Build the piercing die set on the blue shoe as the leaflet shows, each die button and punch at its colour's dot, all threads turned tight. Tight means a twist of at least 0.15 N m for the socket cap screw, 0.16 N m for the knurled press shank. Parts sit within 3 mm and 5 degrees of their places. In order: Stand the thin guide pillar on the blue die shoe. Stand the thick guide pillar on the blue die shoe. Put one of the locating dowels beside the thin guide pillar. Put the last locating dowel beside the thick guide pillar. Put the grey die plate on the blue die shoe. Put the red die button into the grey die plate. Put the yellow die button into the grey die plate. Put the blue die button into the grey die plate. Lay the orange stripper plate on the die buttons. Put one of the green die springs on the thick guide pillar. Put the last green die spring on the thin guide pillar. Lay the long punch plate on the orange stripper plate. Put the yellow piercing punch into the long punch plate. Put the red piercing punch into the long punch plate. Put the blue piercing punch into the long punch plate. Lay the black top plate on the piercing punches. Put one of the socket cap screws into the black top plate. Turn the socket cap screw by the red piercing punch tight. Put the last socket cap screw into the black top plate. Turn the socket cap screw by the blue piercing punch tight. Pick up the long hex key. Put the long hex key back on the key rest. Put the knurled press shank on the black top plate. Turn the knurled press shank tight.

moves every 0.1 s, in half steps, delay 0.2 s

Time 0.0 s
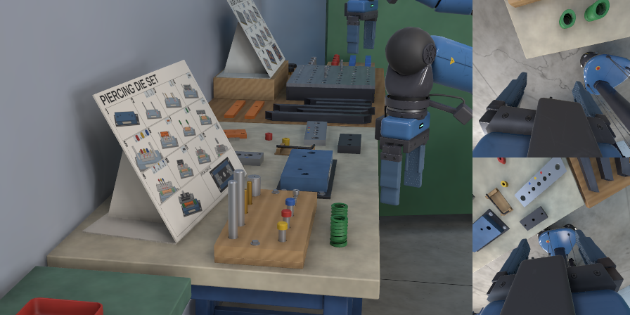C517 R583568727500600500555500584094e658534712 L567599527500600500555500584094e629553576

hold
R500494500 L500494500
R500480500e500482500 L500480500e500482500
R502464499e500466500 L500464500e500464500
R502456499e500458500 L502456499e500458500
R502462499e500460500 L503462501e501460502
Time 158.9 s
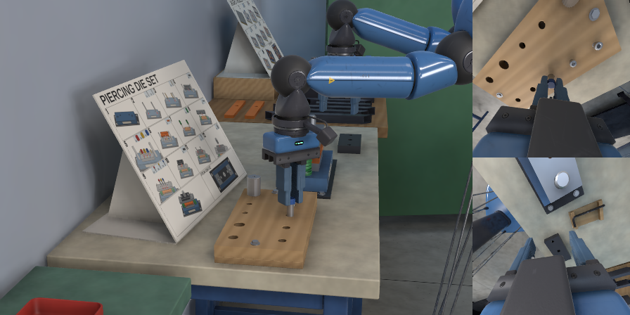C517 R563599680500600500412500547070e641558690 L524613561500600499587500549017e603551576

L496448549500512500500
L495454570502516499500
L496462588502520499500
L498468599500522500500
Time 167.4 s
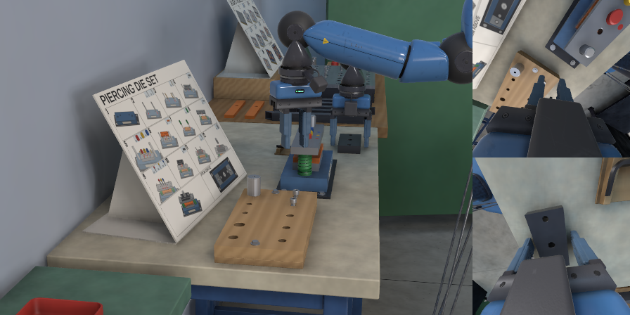C517 R575628707500600500402500519076e652558688 L530599601500600500597500524028e608552588

R500498500500500500460
R500498500500500500460
R500498500500500500490
R500498500500500500490
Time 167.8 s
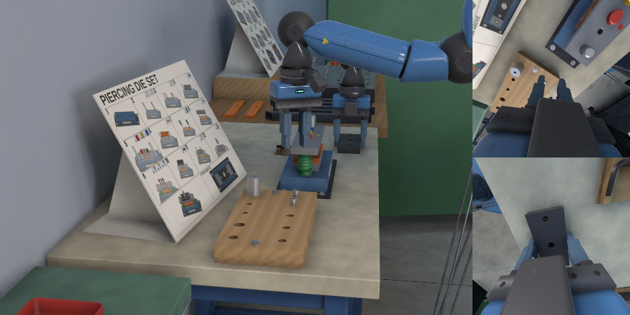C517 R575628707500600500402500519058e652558688 L530599601500600500597500524028e608552588

R500498500500500500490
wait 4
R498474497
R496450493
R488428479
R484416461500498500500
R475418443
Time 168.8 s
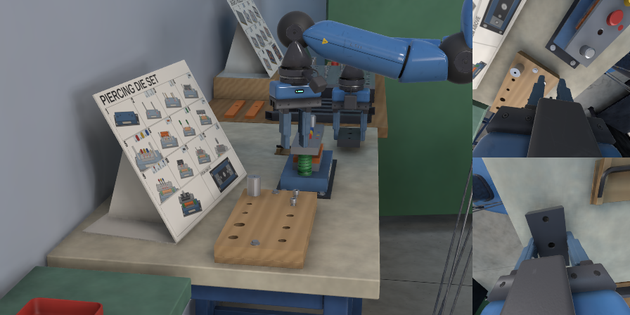C517 R574622706500600500402500519058e653558688 L529599602500600500597500524028e608552588

R471430431500498500500
R466440423498496501500
R462444420
R461448419500498500500
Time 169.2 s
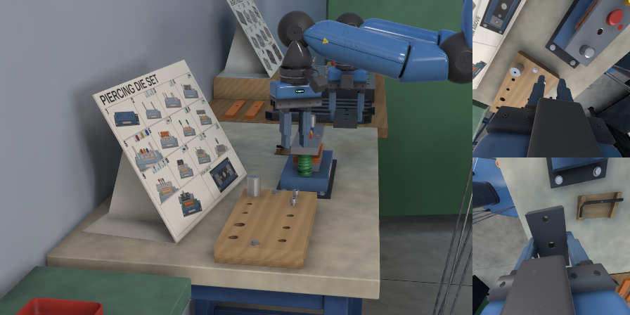C517 R569607693500600500402500517058e649558690 L530599601500600500597500524028e607552588

R458452418500498500500
R456456414
R455462413
R451468413
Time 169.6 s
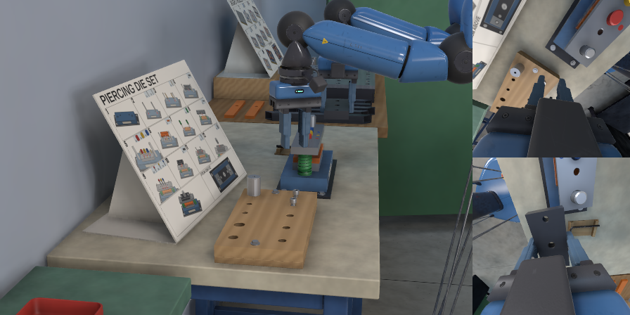C517 R560597675500600500401500516058e638558689 L529599601500600500597500524028e607552588

R449474414
R449482418498502501500
R451490422
R460500436499502503500
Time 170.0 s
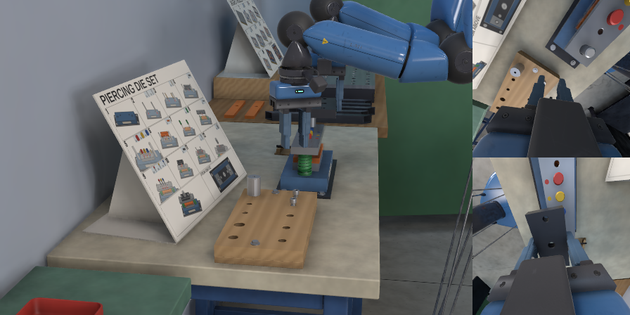C517 R550593656501600500401500516058e624556683 L529599601500600500597500524028e608552588

R470510453
R480520470498502501500
R490522483
R496512493
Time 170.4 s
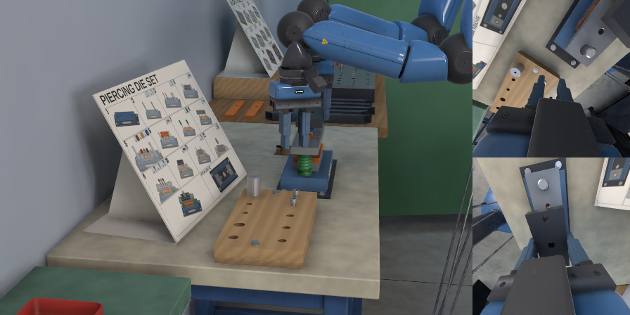C517 R542596643500600500402500517058e614552677 L529599601500600500597500524028e608552588

hold
hold
hold
hold
hold
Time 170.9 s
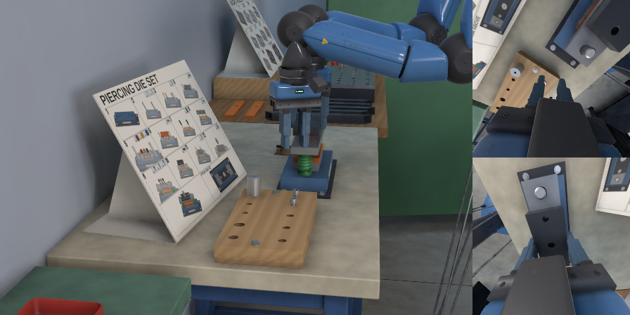C517 R541599642500600499402500518058e613551676 L529599601500600500597500524028e608552588

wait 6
R504496500502500499500
R504500500
R502502499
R500502500
R502502499
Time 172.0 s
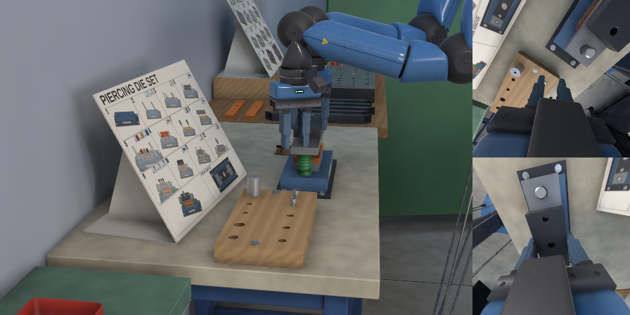C517 R541600642500600500402500518058e613551676 L529599601500600500597500524028e608552588

R503502501
R503500501
R502498499
R502496499
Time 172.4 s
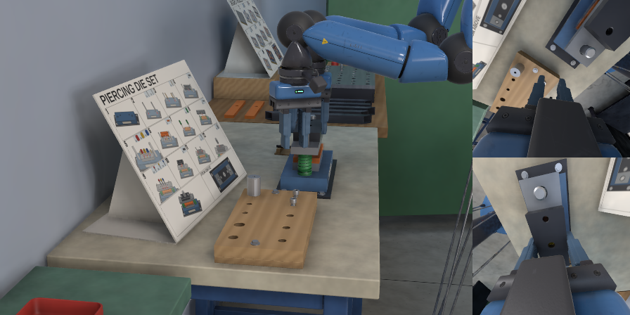C517 R541602642500600500402500518058e613551676 L529599601500600500597500524028e608552588

hold
hold
R503502501500500500512
hold
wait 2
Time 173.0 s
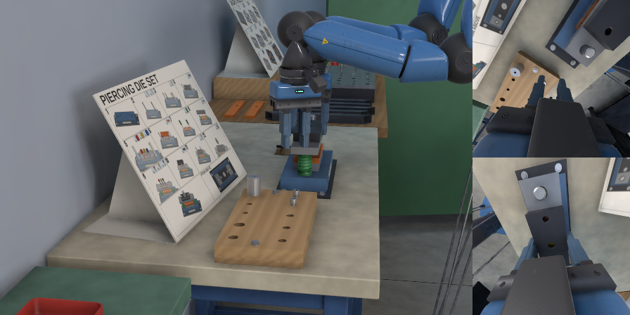C517 R541602642500600500402500518058e613551676 L529599601500600500597500524028e608552588

hold
R500500500
hold
hold
R500476500 L499502491500480500506
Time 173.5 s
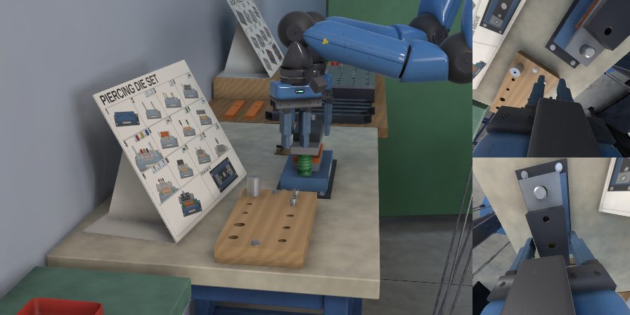C517 R541603642500600500402500518070e613552676 L530599601500600500597500524028e608552588

R499454503 L498506478500456500500
R495450512500504500500 L497510467500438500500
R494460525500506500500 L496514463500424500500
R486470548500510500500 L497514460500416500500
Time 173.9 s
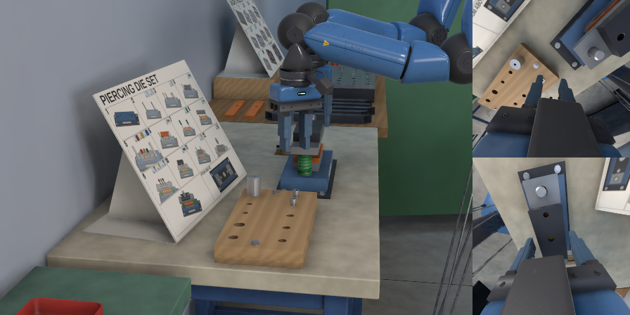C517 R541597643500600500402500518070e613551676 L529600598500600500589500545033e608552587

R480480572500514500500 L496514458500416500500
R477492590502520499500 L496514458500416500500
R478504599502524499500 L494514459500416500500
R483522601500526500500 L496516458500416500500
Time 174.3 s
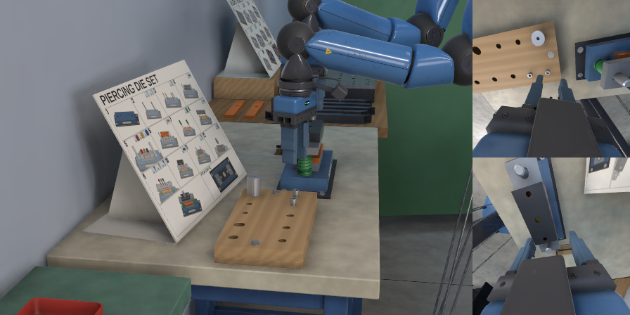C517 R537591655500600500404500527070e611551679 L528604589500600500545500589034e608553585

R489534595500528500500 L496518458500418500500
R494534576503524501500 L497522460500422500500
R497528553503518501500 L497526464500428500500
R499516526 L498532473498448501500
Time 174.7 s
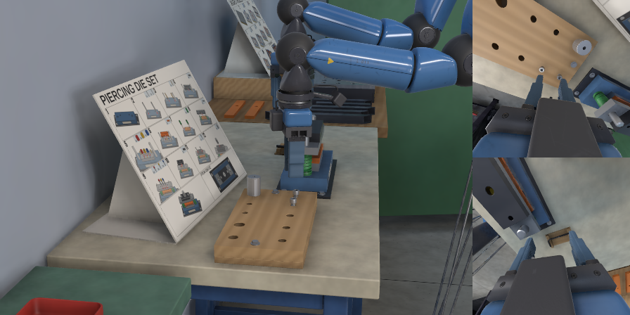C517 R534596676500600500411501546070e611552686 L527608580500600501484499599034e607552582

R500504507 L500532484498470501500
L500520493500488500500
hold
L500498500500500500500
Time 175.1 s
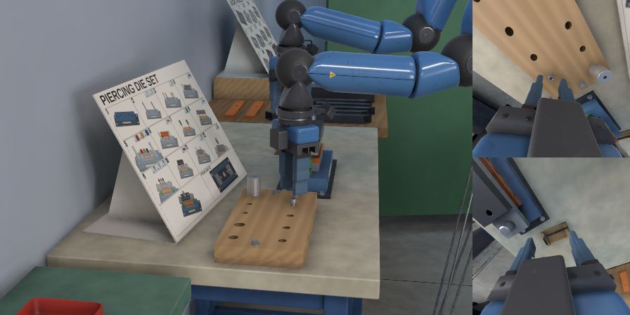C517 R533599681500600500414500551070e612552688 L527614575500600500451500587034e607552580

L501498502
hold
hold
hold
L501510502
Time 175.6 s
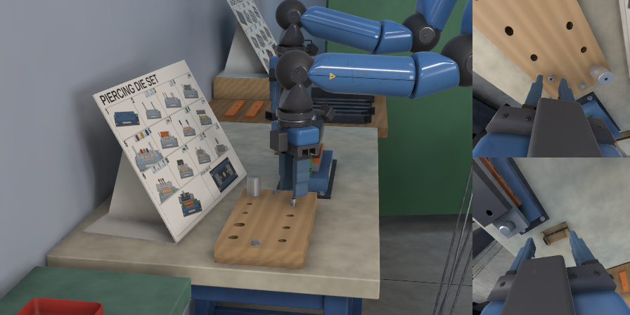C517 R533599681500600501414500551070e612552688 L527614575500600500451500587034e607552580

L499518503
L499520503
L500516500
L500510500
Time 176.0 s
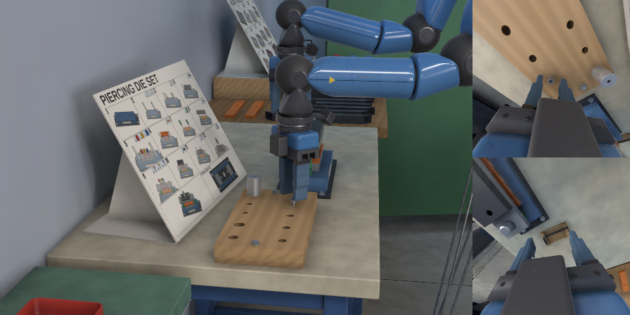C517 R533599681500600501414500551070e612552688 L527617575500600500451500587034e607552580

hold
hold
L500498500500500500466
hold
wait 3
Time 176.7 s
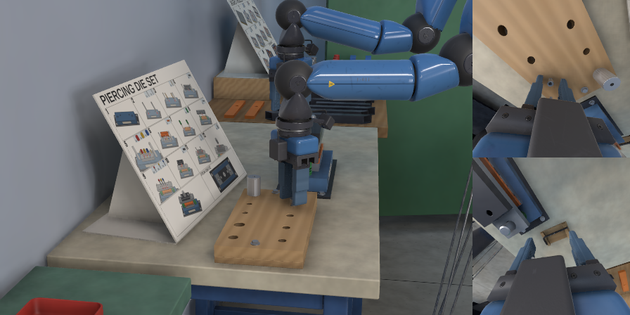C517 R533599681500600501414500551070e612552688 L527619575500600500451500587034e606552580

hold
hold
hold
hold
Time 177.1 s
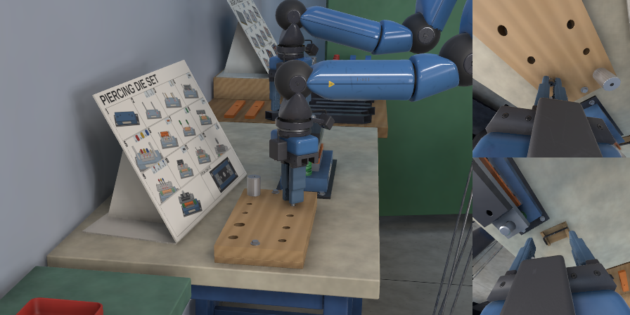C517 R533599681500600501414500551070e612552688 L527619575500600500451500587012e606552580

hold
hold
hold
L501476502
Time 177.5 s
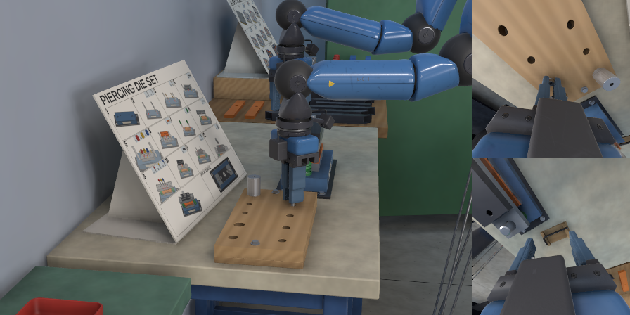C517 R533599681500600501414500551070e612552688 L527619575500600500451500587011e606552580

L502448503500498500500
L502432511500488500500
L504428526500474500500
L506432550500454500500
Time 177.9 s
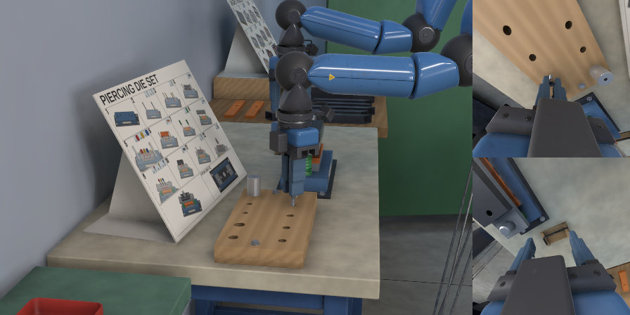C517 R533599681500600501414500551070e612552688 L527613575500600500451500587011e607552581

L511440570499434498500
L513448585499420498500
L514454594502414499500
L517462599503412501500
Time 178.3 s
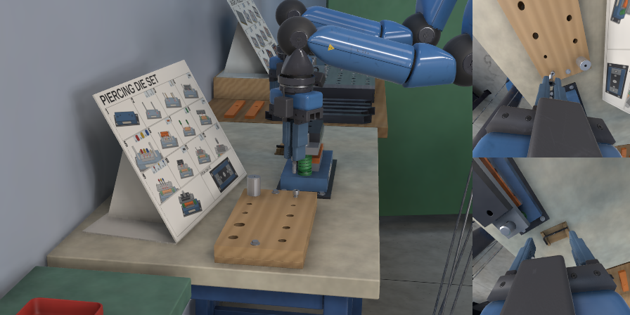C517 R533599681500600501414500551070e612552688 L528599585500600500425500566011e608552584

L521468602502414499500
L526474603502418499500
L529480599500424500500
L526488587500436500500
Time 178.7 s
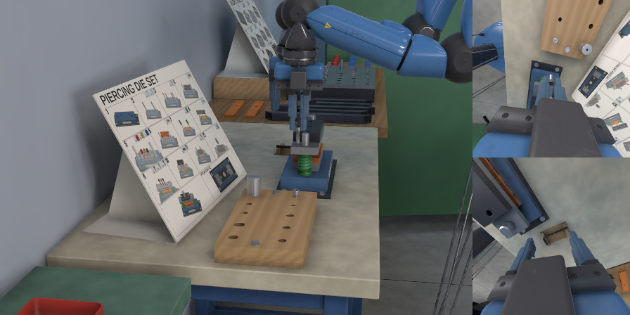C517 R533599681500600501414500551070e612552688 L532590607500600500400500506011e607552590

L520498569503452501500
L515510545503468501500
L510518524500482500500
L504514511500492500500
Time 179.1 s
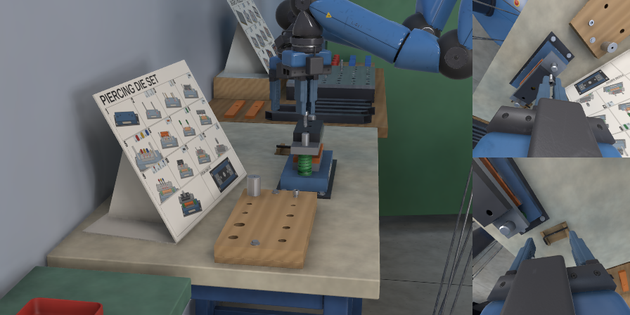C517 R533599681500600501414500551070e612552688 L537587626500600500409500459011e608552596

hold
hold
hold
hold
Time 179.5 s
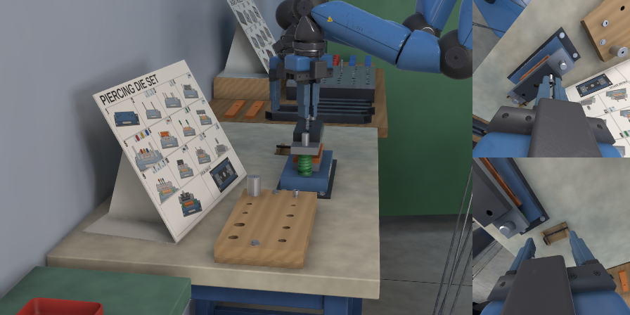C517 R533599681500600501414500551070e612552688 L539590630500600500413500451011e609552597

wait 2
L500500500
L498504501503500501500
L498508501504500502500
L500510500
L500510500
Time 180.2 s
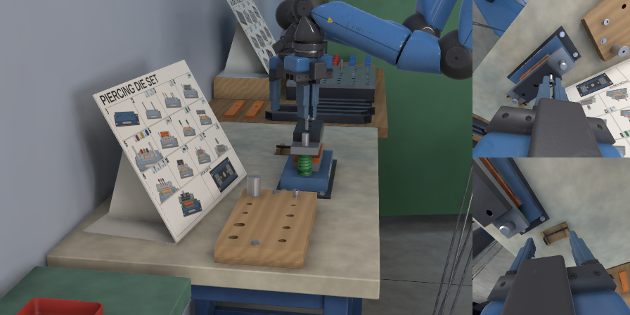C517 R533599681500600501414500551070e612552688 L538591630499600501413500451011e609552597

L500512500
L500512500
L500510500
L500510500
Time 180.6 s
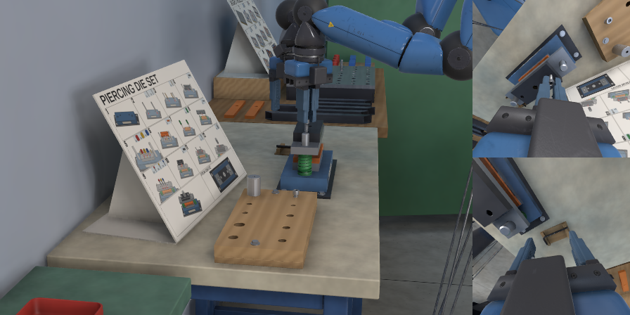C517 R533599681500600501414500551070e612552688 L538593630498600502413500451011e610552596

L500510500
L500510500
L500510500
L500508500
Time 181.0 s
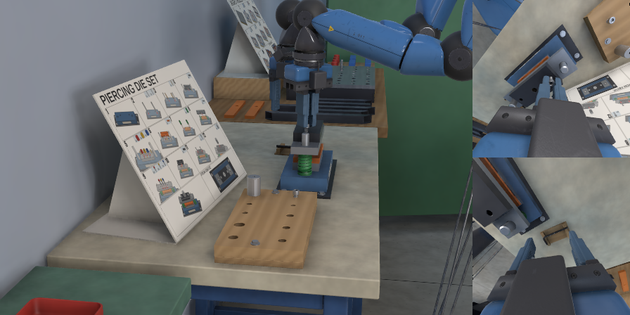C517 R533599681500600501414500551070e612552688 L538595630499600502413500451011e610552596

L500504500
hold
hold
L500504500500546500500
L500504500500592500500
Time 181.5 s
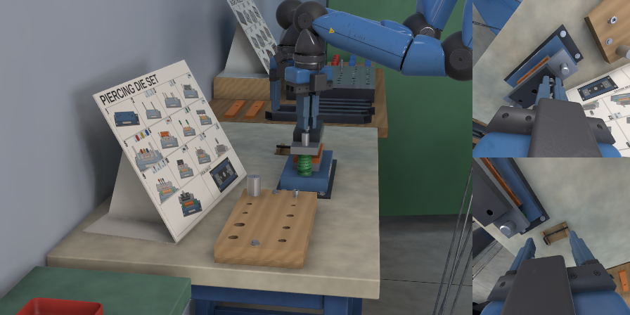C517 R533599681500600501414500551070e612552688 L538596630498600502413499451011e610552596

L500504500500608500500
L500504500500610500500
L500504500500610500500
L500504500500610500500
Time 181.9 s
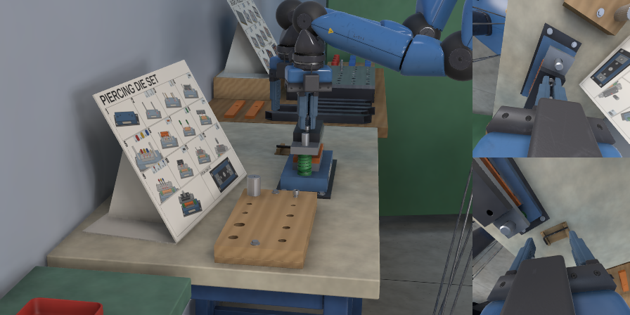C517 R533599681500600501414500551070e612552688 L538596630499600502400499504011e610552596

L500504500500612500500
L500504500500612500500
L500504500500610500500
L500504500500610500500
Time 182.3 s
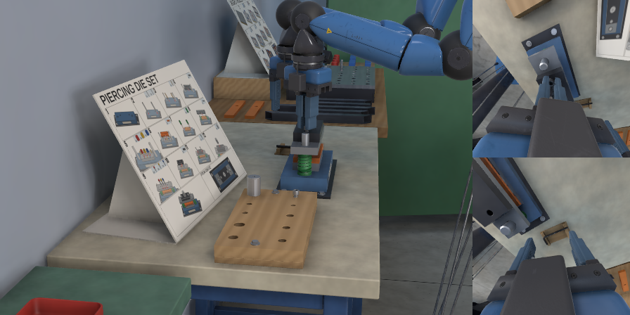C517 R533599681500600501414500551070e612552688 L539596630501600502436499577011e609552596

L500504500500612500500
L500504500500612500500
L500504500500610500500
L500504500498610501500
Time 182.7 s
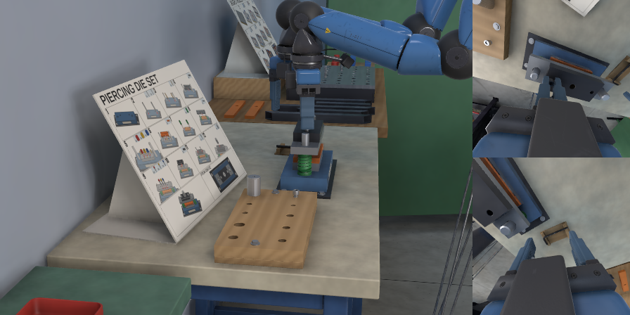C517 R533599681500600501414500551070e612552688 L539597630502600500514499599011e609552597

L500504500498610501500
L500504500500610500500
L500504500500610500500
L500504500500612500500
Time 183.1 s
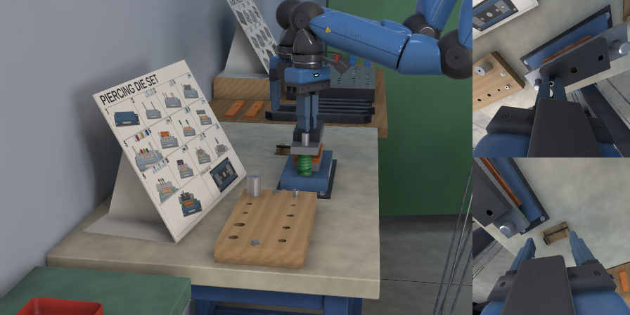C517 R533599681500600501414500551070e612552688 L538597630501600498583500556011e609552597

L500504500499612498500
L500504500500610500500
L500504500500610500500
R500500500 L500504500500612500500
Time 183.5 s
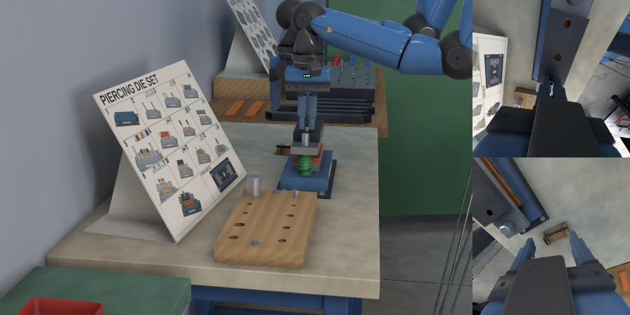C517 R533599681500600501414500551070e612552688 L538597630500600498597500476011e609552597

L500504500500612500500
L500504500500610500500
L500504500500610500500
L500504500500604500500
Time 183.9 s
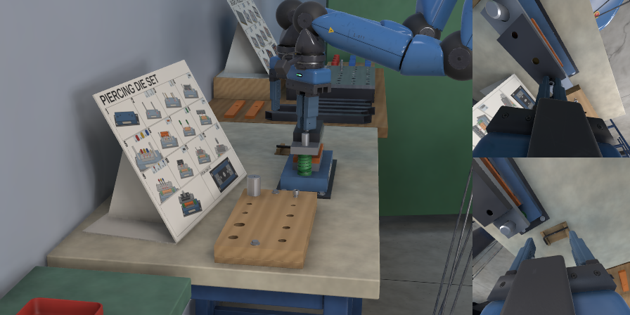C517 R533599681500600501414500551070e612552688 L538597630498600499548500412011e610552596

L500504500500566500500
hold
hold
hold
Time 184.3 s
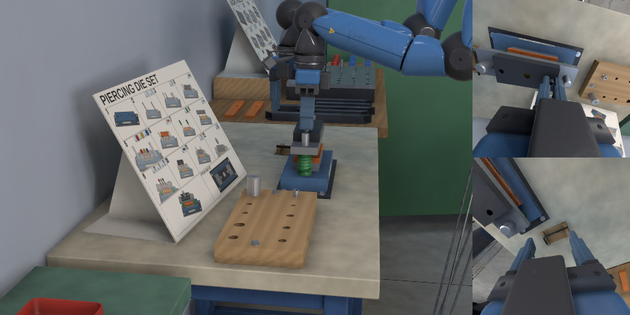C517 R533599681500600501414500551070e612552688 L538597630498600500481500402011e610552596

L500500500
hold
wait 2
L500500500500500500510
L500500500500500500507
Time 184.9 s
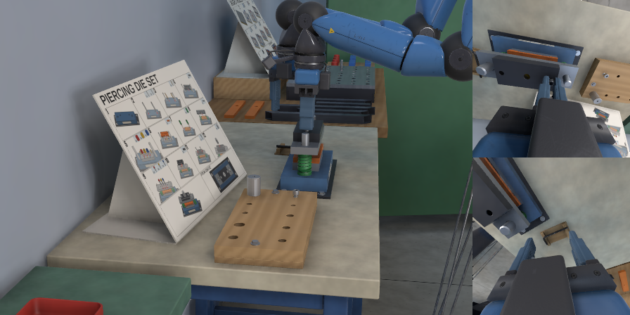C517 R533599681500600501414500551070e612552688 L538597630498600500479500402011e611553596

hold
hold
hold
hold
L500500500500482500500
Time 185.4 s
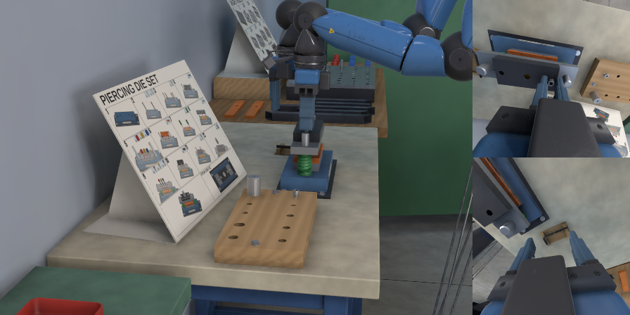C517 R533599681500600501414500551070e612552688 L538597630498600500479500402018e611552596

L500502500500436500500
L502502499500398500500
L502500499500386500500
L502500499500382500500
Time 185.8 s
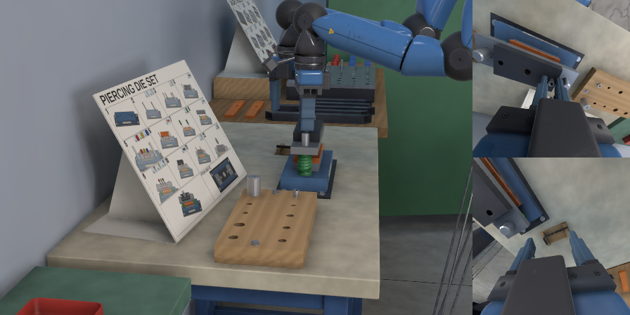C517 R533599681500600501414500551070e612552688 L538597630498600500512500401018e610552596

L500500500500382500500
L500500500500382500500
L500500500500382500500
L503500501499384498500
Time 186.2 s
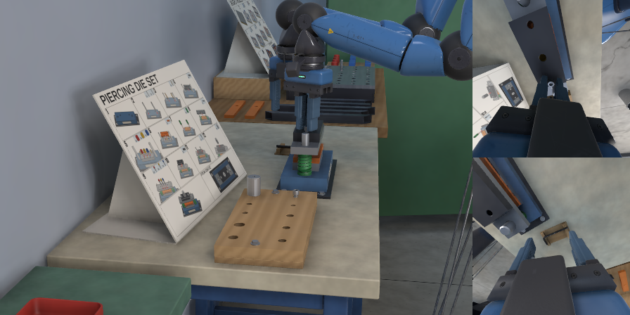C517 R533599681500600501414500551070e612552688 L538597630499600498585500447018e610552596

L503498501499384498500
L500498500500382500500
L500500500500382500500
L500500500500382500500
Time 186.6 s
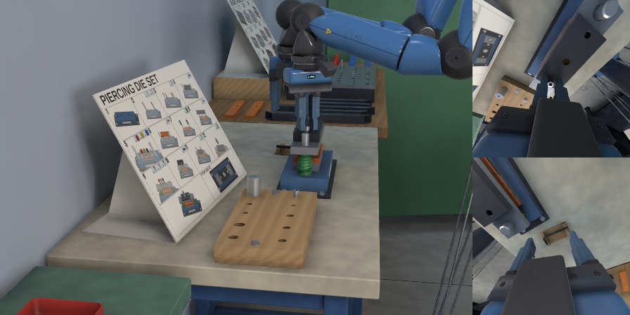C517 R533599681500600501414500551070e612552688 L539597630501600498595500533018e609552597

L500498500500382500500
L501498502500382500500
L501500502500382500500
L500500500500384500500
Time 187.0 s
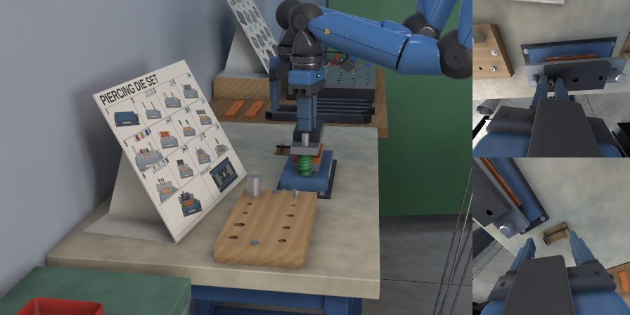C517 R533599681500600501414500551070e612552688 L539597630502600499533500594018e609552597

L500500500500384500500
L500500500500382500500
L500500500500382500500
L500498500500382500500
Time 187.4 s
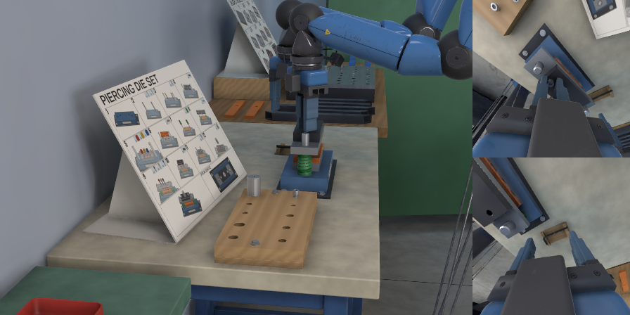C517 R533599681500600501414500551070e612552688 L539597630502600501447500585018e609552596

L500498500500382500500
L500500500500382500500
L500500500500384500500
L500500500500384500500
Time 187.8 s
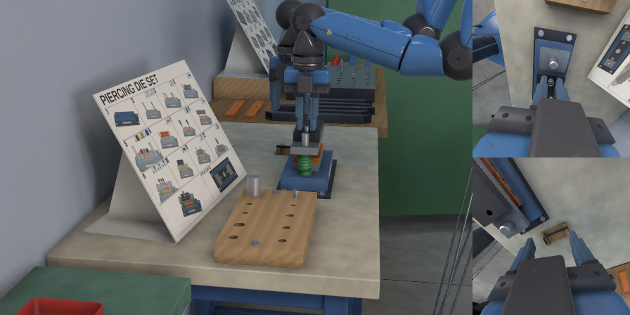C517 R533599681500600501414500551070e612552688 L538597630500600502401500511018e610552596

L500500500500382500500
L502500499500400500482
L502500499498446501500
hold
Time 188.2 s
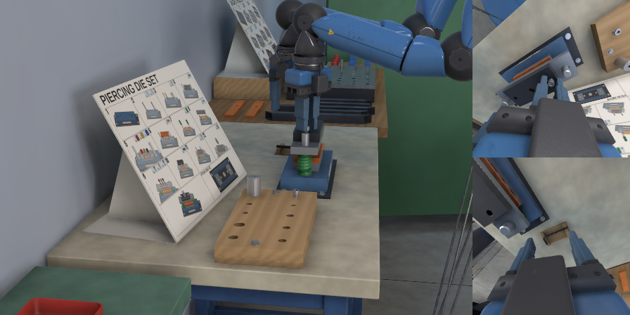C517 R533599681500600501414500551070e612552688 L538597630499600502428500431018e610552596

hold
hold
hold
L500498500500520500500
L500498500502564499500
